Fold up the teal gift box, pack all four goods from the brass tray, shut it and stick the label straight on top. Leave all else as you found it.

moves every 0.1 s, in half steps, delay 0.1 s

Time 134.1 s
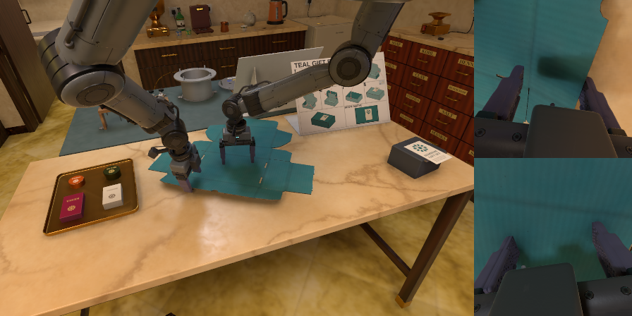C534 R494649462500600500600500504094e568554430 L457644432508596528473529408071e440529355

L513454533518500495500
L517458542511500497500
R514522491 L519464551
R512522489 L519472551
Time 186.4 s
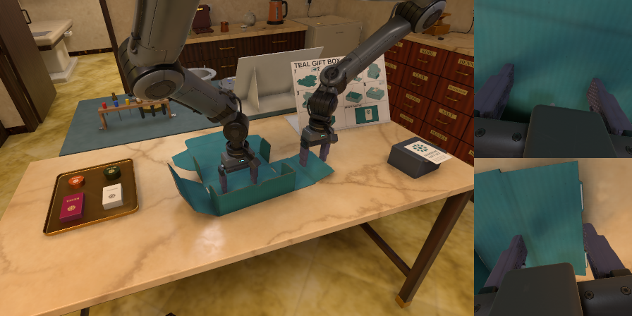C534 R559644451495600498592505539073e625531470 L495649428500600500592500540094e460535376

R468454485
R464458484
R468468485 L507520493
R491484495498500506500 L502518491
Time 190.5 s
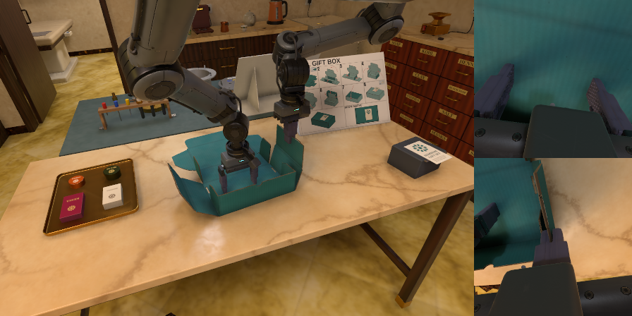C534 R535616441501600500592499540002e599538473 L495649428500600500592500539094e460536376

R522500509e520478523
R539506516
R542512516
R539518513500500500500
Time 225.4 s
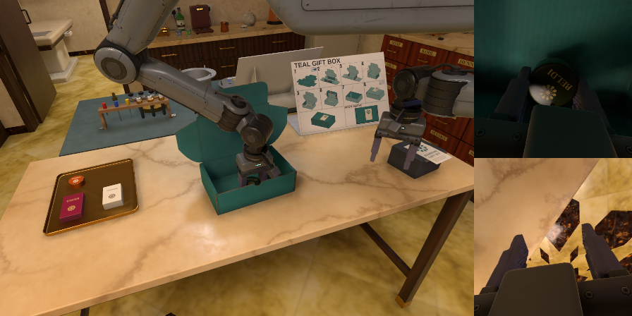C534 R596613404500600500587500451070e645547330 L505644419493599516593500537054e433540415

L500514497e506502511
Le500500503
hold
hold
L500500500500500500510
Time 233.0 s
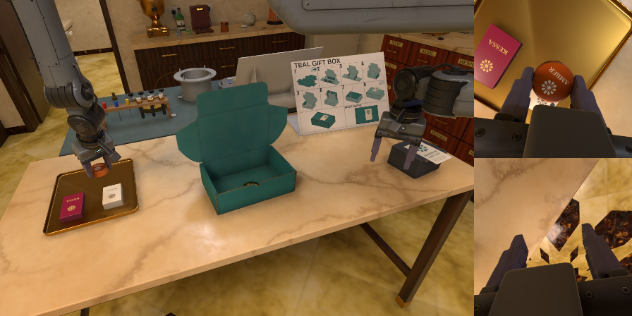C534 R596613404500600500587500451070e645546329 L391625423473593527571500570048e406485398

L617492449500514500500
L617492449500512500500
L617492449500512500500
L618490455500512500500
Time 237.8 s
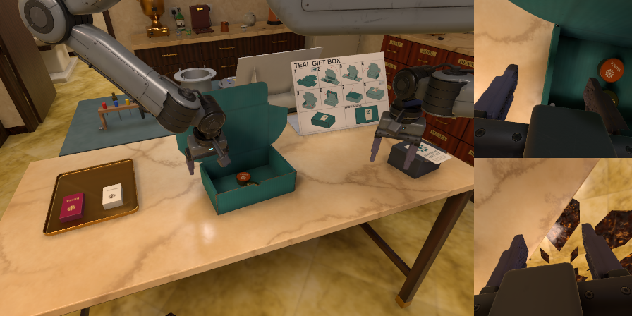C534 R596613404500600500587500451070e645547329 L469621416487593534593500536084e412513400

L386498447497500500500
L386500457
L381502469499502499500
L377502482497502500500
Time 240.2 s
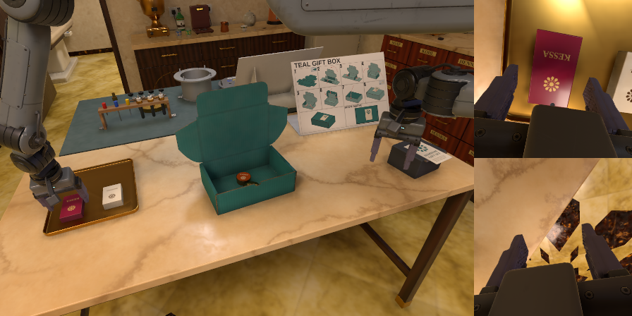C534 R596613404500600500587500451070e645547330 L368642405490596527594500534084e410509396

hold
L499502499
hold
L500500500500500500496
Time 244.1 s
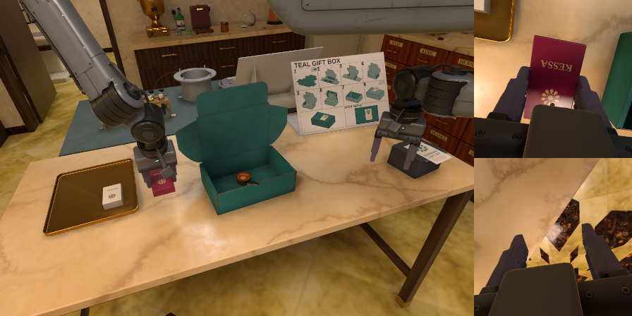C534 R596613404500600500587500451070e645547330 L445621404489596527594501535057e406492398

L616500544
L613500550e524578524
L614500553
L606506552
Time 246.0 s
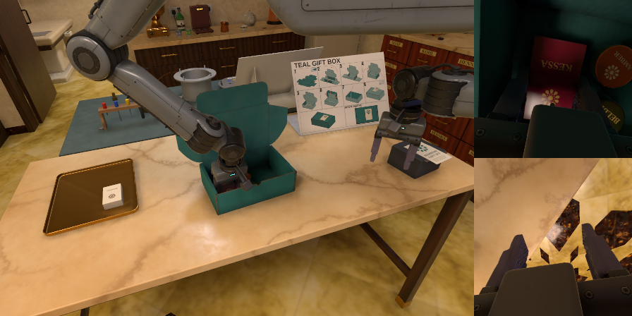C534 R596613404500600500587500451070e645547330 L486647421489595528593500536057e425534405

L500500500500500500510
L500500500500500500508
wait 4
L500498500
L500476500
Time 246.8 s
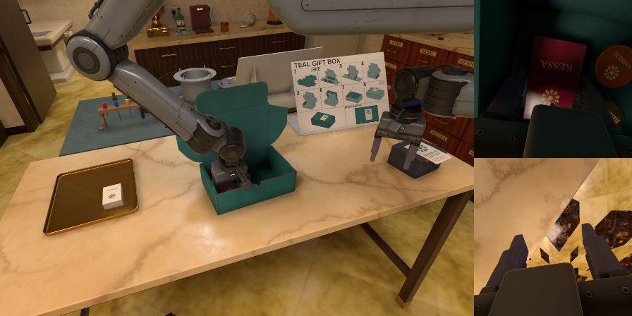C534 R596613404500600500587500451070e645547330 L486647421489595528593500536065e425534405

L499446499
L496414499
L494392498499500501516
L462412482
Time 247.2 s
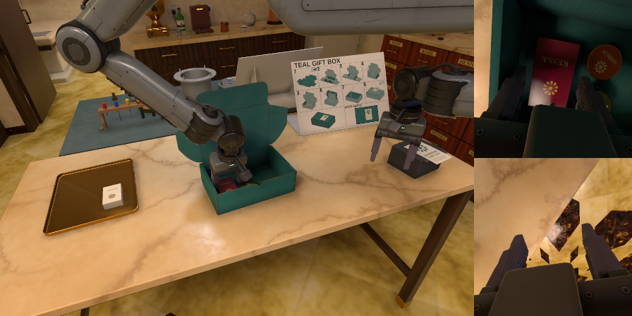C534 R596613404500600500587500451070e645547329 L485636421489596528593500536065e421528405

L421448465500500500500
L394474451
L388488449
L388496454
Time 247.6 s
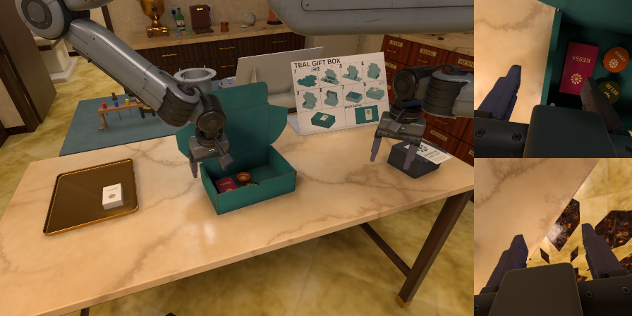C534 R596613404500600500587500451070e645547329 L470622414489596527593501536081e411511401

L386498460
L381498472501502501500
L379500486
L378504502
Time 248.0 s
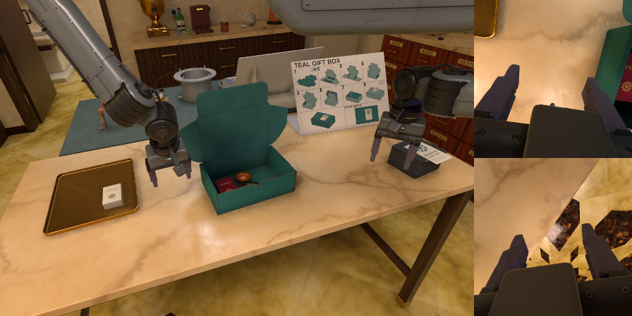C534 R596613404500600500587500451070e645547329 L445621405489595528594501535081e406494398

L379508518
L381508528
L383510532500500500500
L389522532
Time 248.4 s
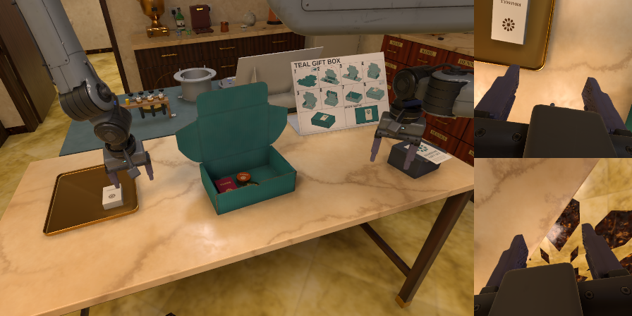C534 R596613404500600500587500451070e645547329 L418623407489595528594501535081e406483398

L400536529501502501500
L439550518
L479558505
L500542500
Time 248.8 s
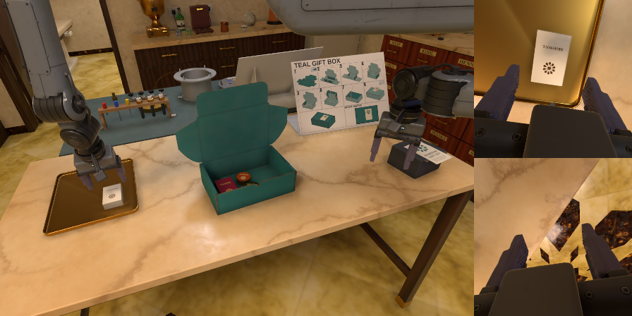C534 R596613404500600500587500451070e645547330 L397630413489595529594500534081e406489398

hold
L497500500
hold
L501502501
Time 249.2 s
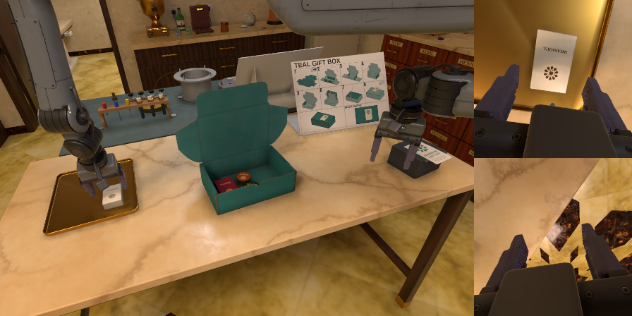C534 R596613404500600500587500451070e645547330 L397636413489595529594501534081e407494398

L499522507500498500500
L493546517
L494552519e512552511
L495542514
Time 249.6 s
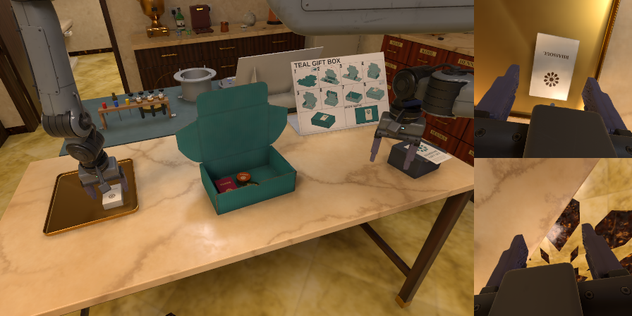C534 R596613404500600500587500451070e645547330 L396641415489595529594500535081e407499399

L496524510500500500500
hold
hold
L500500500500500500496
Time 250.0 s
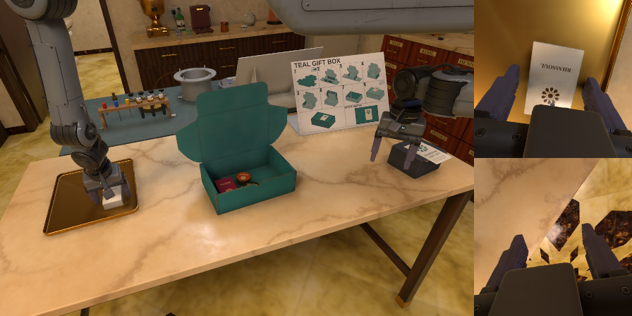C534 R596613404500600500587500451070e645547330 L395647417489595529594500535081e409505400

hold
hold
hold
hold
L500500500500500500496
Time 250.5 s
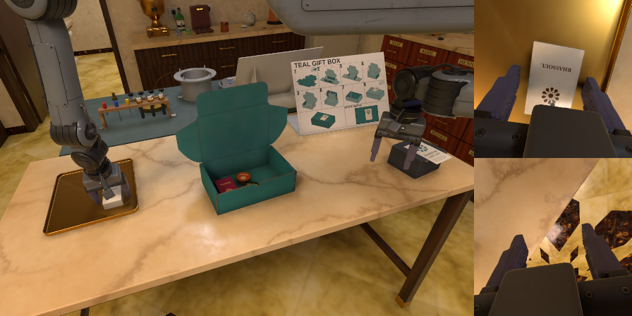C534 R596613404500600500587500451070e645547330 L395647417489595529594500535077e409505400

hold
L500500500500500500496
hold
L500500500500500500496
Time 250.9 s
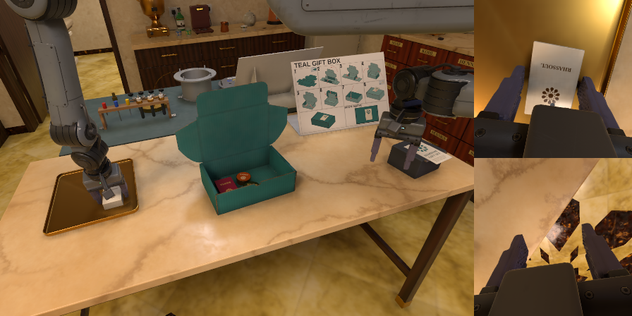C534 R596613404500600500587500451070e645547330 L395647417489595529594500535069e409505400

hold
L500500500500500500496
hold
L500500500500500500496
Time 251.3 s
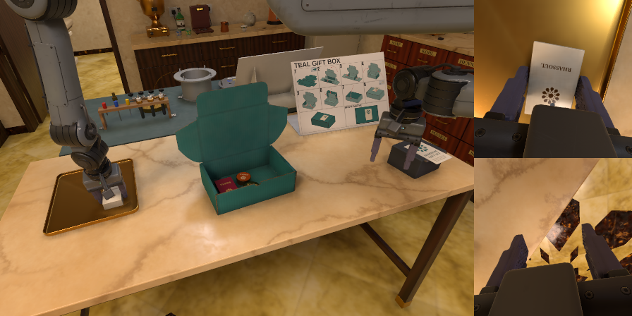C534 R596613404500600500587500451070e645547330 L395647417489595529594500535061e409505400

hold
L500500500500500500496
hold
L500500500500500500496
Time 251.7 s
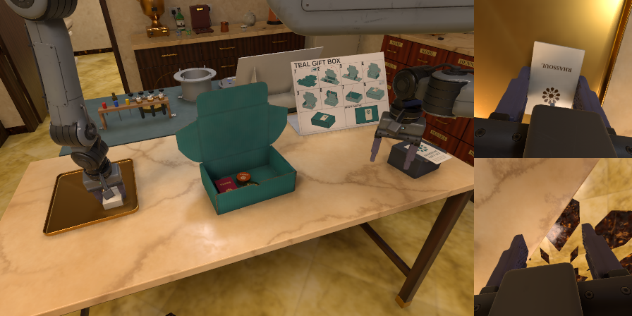C534 R596613404500600500587500451070e645547330 L395647417489595529594500535055e409505400

hold
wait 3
L500466500
L504428498
L524408492
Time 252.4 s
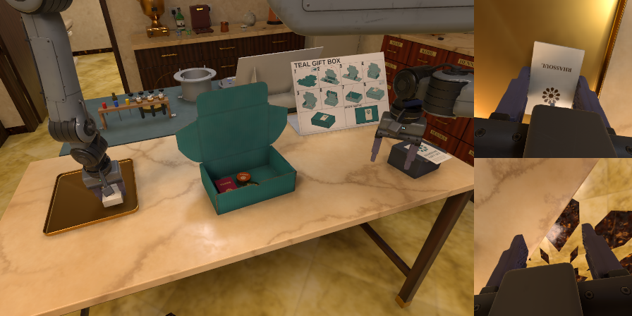C534 R596613404500600500587500451070e645547330 L396642417489595529594501535054e408502400

L556410483
L592438469
L612468461501498499500
L622480456
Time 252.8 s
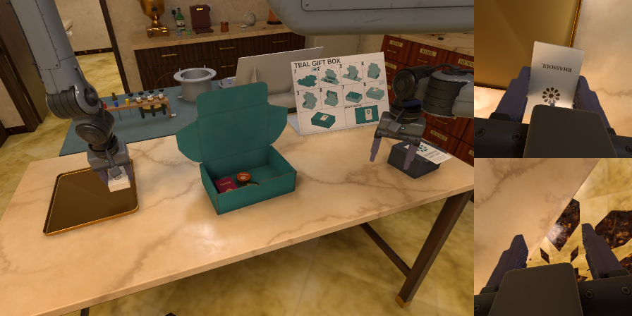C534 R596613404500600500587500451070e645547330 L410625412489595529594501535054e406484398

L624482460
L623484473
L627488487
L629490505
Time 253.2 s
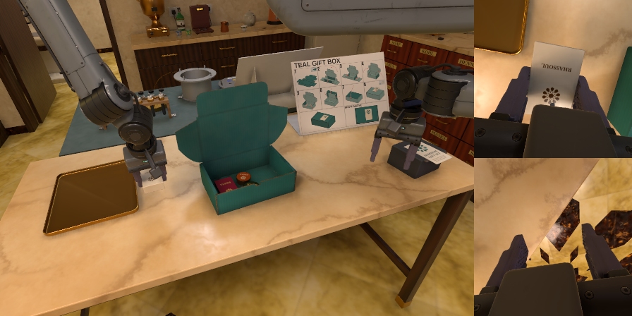C534 R596613404500600500587500451070e645547330 L438621405489595529593500536054e406489398

L626494521
L623498537e521582516
L620498548
L619498552500500500500
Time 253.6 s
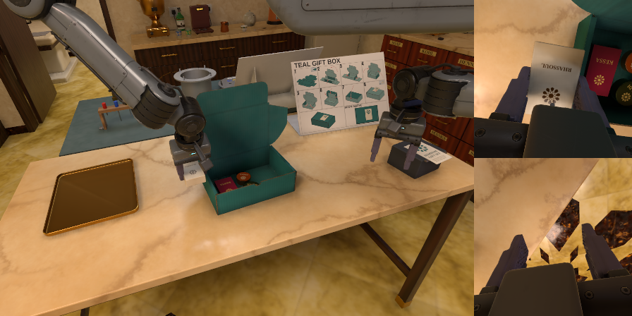C534 R596613404500600500587500451070e645547330 L466620411489595529593500536054e409505399

L619500550
L621500551e557596532
L619500552e566590534
L618500554e572588524
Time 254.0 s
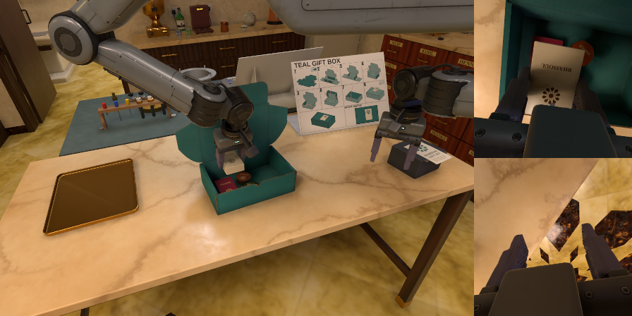C534 R596613404500600500587500451070e645547330 L493620423489595529593500536054e419526405

L615504548
L590528534
L560554526
L526572513
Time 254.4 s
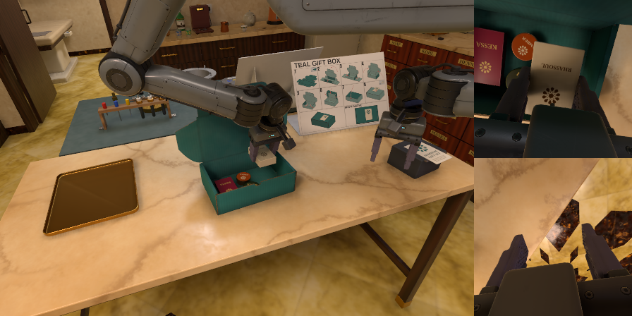C534 R596613404500600500587500451070e645547330 L515625432488595529593501536054e436545408

L506580502501498499500
L499576499
L499564499
L497546500
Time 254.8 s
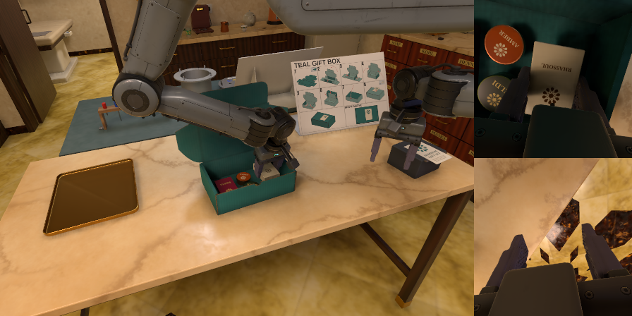C534 R596613404500600500587500451070e645547330 L517641433488595529593500537054e444553398

L499530499
L499516499
L500504500
hold
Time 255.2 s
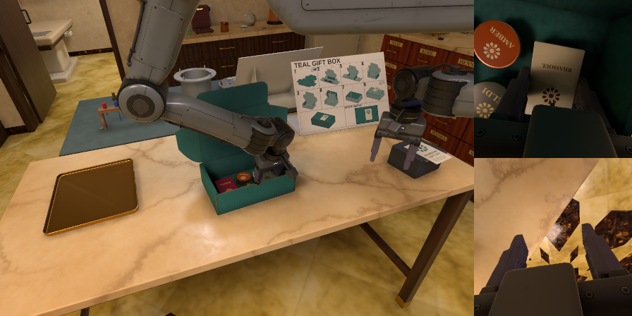C534 R596613404500600500587500451070e645547330 L517647433488595529593500537054e447555395

hold
L500500500500500500510
L500500500500500500508
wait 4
L500486500e492494509
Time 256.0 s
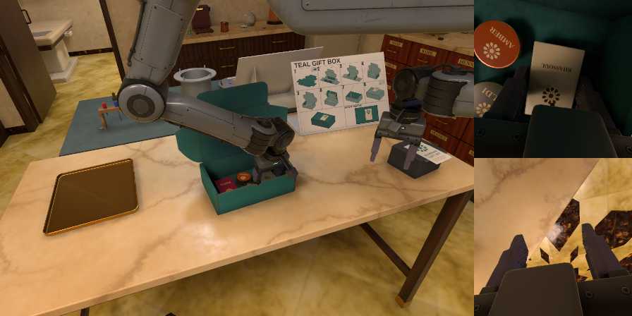C534 R596613404500600500587500451070e645547330 L517647433488595529593500537062e447555395

L500462500e483488517
L500434503e475482526
L499412501e470474543
L494402495500502500497e465462563
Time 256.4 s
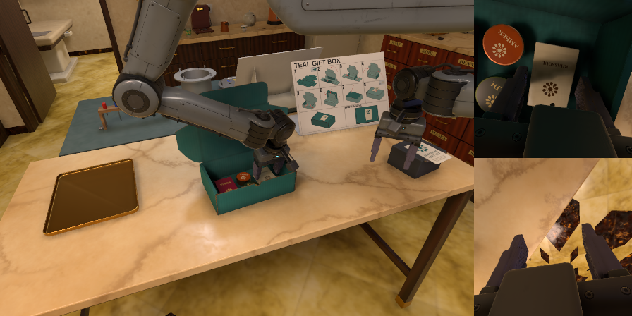C534 R596613404500600500587500451070e645547329 L517639433489595529593500537062e444553399

L485404484e462450576
L474422475
L471446472
L477470477499498501500
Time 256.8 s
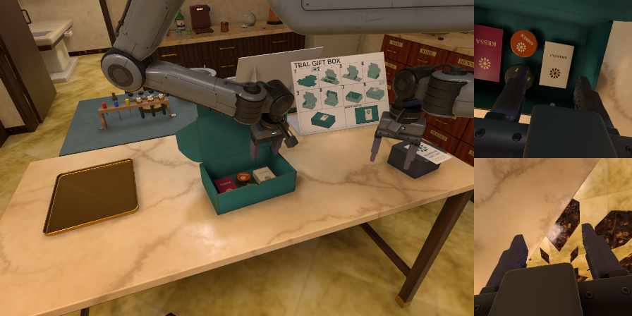C534 R596613404500600500587500451070e645547329 L514619430489595529593499536059e436542415

L489490488
hold
hold
hold
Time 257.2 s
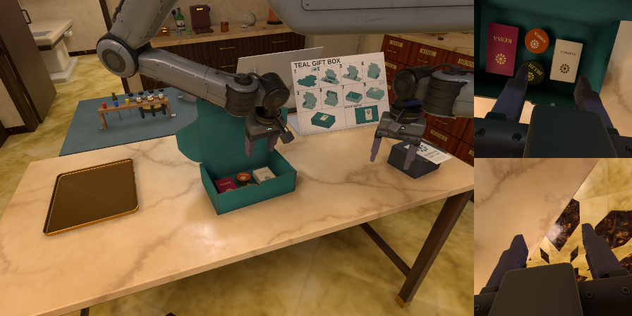C534 R596613404500600500587500451070e645547329 L511615427488595529593500537059e433538419

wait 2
R500496500 L500496500
R500486500e500486500 L500486500e499486499
R500472500e499470499 L500472500e500472497
R500460500e500460500 L500460500e500460500
